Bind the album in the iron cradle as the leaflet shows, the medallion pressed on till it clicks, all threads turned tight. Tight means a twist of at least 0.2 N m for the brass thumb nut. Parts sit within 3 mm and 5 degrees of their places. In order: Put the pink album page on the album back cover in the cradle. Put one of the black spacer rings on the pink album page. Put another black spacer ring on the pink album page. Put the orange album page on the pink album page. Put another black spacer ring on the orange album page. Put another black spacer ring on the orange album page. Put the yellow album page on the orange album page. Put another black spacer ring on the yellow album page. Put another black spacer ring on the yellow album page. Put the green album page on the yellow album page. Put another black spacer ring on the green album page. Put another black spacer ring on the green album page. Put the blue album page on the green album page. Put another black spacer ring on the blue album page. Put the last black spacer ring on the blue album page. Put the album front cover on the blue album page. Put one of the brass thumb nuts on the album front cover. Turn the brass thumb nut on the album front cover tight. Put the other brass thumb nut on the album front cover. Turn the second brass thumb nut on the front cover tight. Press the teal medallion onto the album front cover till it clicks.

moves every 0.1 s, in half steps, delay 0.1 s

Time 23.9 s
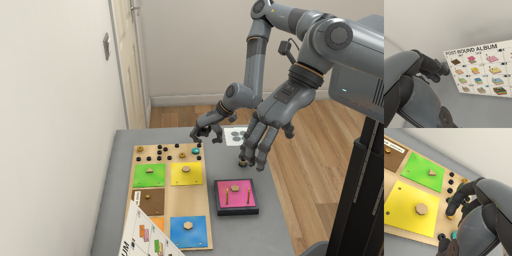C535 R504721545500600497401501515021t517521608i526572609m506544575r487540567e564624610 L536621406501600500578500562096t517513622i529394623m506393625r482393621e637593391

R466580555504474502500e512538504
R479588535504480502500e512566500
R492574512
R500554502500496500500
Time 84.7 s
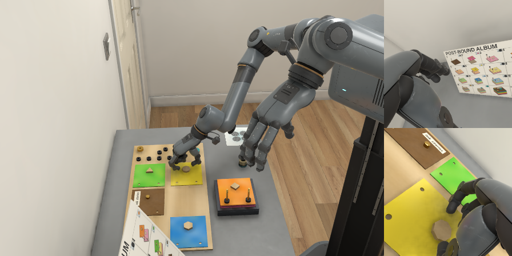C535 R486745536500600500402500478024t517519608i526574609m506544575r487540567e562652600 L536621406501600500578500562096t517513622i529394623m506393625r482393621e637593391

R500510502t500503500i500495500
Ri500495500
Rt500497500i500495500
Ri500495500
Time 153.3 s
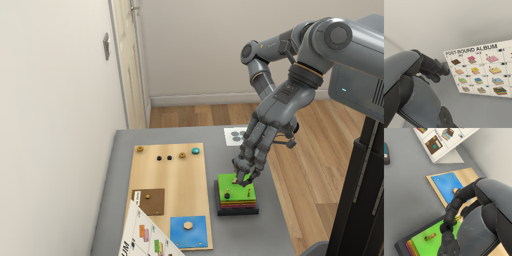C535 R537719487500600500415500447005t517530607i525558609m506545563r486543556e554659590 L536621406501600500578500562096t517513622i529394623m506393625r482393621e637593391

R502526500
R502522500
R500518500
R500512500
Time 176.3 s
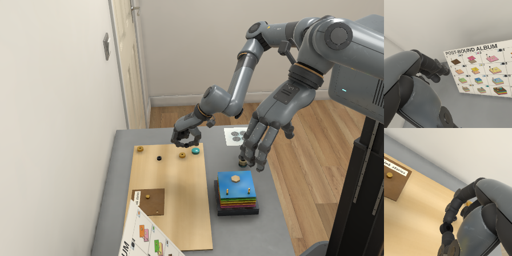C535 R491715526500600500400499508005t517530607i525558609m506545564r486542557e559645602 L536621406501600500578499562096t517513622i529394623m506393625r482393621e637593391

R563500412498448498500
R565500410498450498500
R567498408498452500500
R567498408498456500500e479522473
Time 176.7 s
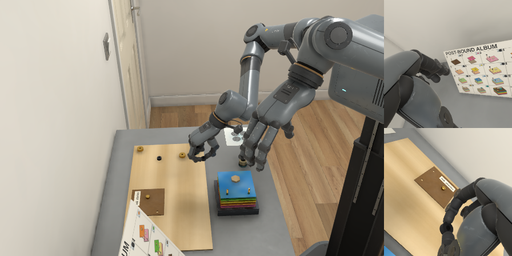C535 R504715509500600500403500474005t517530607i525558609m506545564r486542557e558647600 L536621406501600500578500562096t517513622i529394623m506393625r482393621e637593391

R563500410498462500500
R558504418500470500500
R550508431500478498500
R533514455
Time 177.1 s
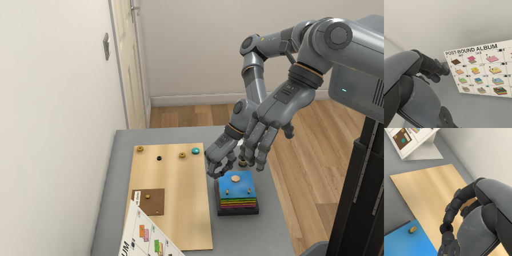C535 R518716489500600501414500449005t517530607i525558609m506545564r486542557e553657591 L536621406501600500578500562096t517513622i529394623m506393625r482393621e637593391

R515520480
R506514494498500500500
hold
R500502502t502505498i499493495m500500499
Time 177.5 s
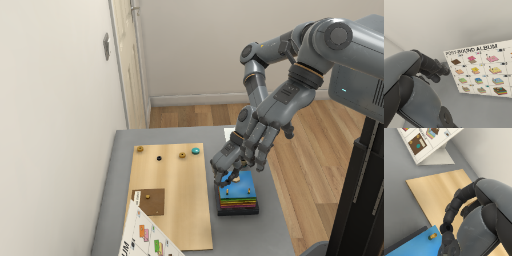C535 R520719486500600500415500447005t517530607i525558609m506545564r486542557e554660589 L536621406501600500578499562096t517513622i529394623m506393625r482393621e637593391

hold
R500502500
R500510498
R498522498
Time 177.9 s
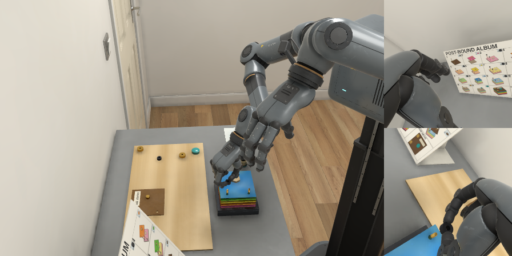C535 R520720486500600500415500448005t517530607i525557609m506545563r486542557e554660589 L536621406501600500578499562096t517513622i529394623m506393625r482393621e637593391

R498526498
R500522500
R500516500
R500512500
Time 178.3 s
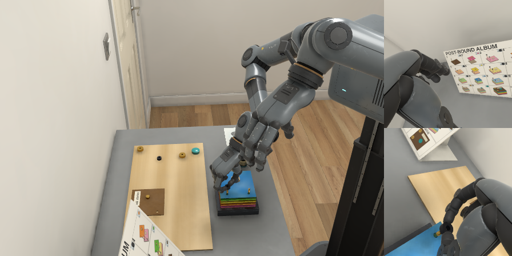C535 R520725486500600500415500448005t517530607i525557609m506545563r486542557e555663588 L536621406501600500578499562096t517513622i529394623m506393625r482393621e637593391

R500512500
R500512500
R502514500e498500498
R502518500
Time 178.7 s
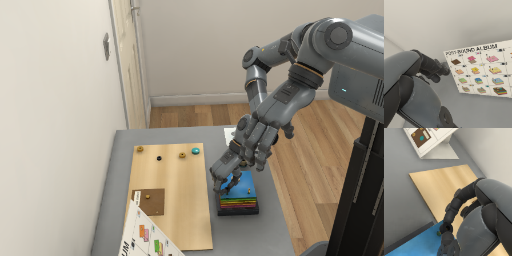C535 R520727486500600500415500447005t517530607i525557609m506545563r486542557e555663587 L536621406501600500578500562096t517513622i529394623m506393625r482393621e637593391

R500518500
R500516500
R502510502
hold
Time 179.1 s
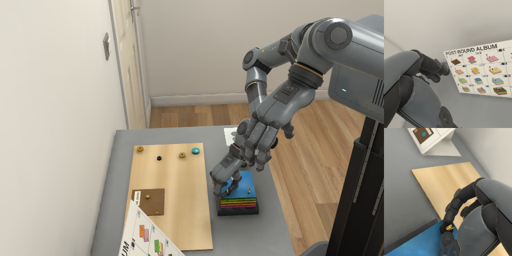C535 R520731486500600500415500448005t517530607i525557609m506545563r486542557e556665587 L536621406501600500578499562096t517513622i529394623m506393625r482393621e637593391

R500500500
hold
Rt501504499i499495497
R500498500t501501500i500498499
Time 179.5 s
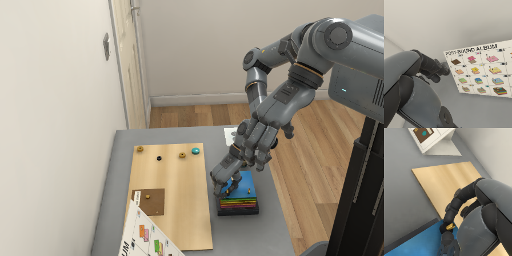C535 R520731486500600500415500448005t517530607i525557609m506545563r486542557e556665587 L536621406501600500578499562096t517513622i529394623m506393625r482393621e637593391

Rt500499500i500501500
R500498500t500499500i500501500
Rt500498500i500502500
Rt500497500i500502500
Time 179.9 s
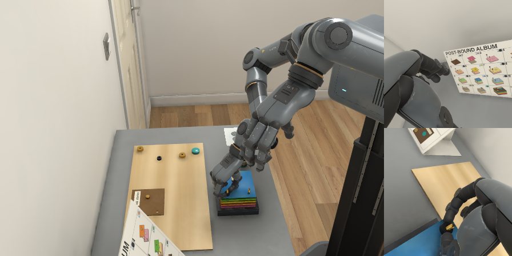C535 R520731486500600500415500448007t517529608i525559609m506545563r486542557e556664587 L536621406501600500578499562096t517513622i529394623m506393625r482393621e637593391

Rt500494500i501508500m500500502r500499501
Rt500491500i501512500m500499505r500499505
Rt500494500m500500506r500498506
Rt500498500m500500506r500498506
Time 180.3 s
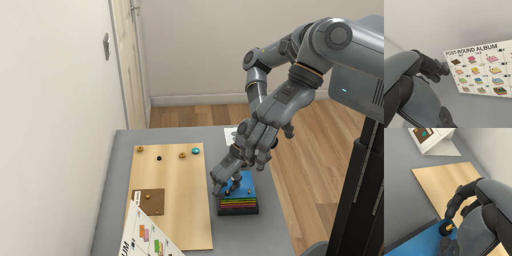C535 R520731486500600500415500448021t517520608i526570609m506544567r487541561e556664587 L536621406501600500578499562096t517513622i529394623m506393625r482393621e637593391

R500496500m500500506r500499505
R500474500m500499505r500500504
R496450504m500499504
R479436525500502500500
